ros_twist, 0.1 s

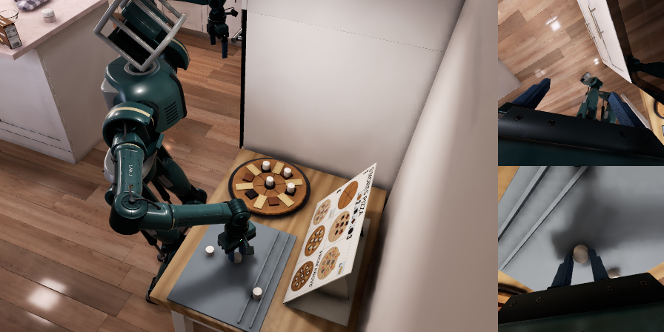R 389 -417 35, 0 0 -100, -73 -68 0, 31. L 221 444 264, 1 0 -100, 52 -85 0, 110. Base. Camera 459 -1181 1176, -4 71 -70, 100 8 3

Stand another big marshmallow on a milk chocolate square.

right_twist: {linear: {x: 0.001, y: 0.001, z: -0.010}, angular: {x: -0.02, y: 0.03, z: 0.00}}
right_gripper: {position: 0.028}
left_twist: {linear: {x: 0.000, y: 0.000, z: 0.000}, angular: {x: 0.00, y: 0.00, z: 0.00}}
left_gripper: {position: 0.110}
cmd_vel: {linear: {x: 0.000, y: 0.000}, angular: {z: 0.00}}
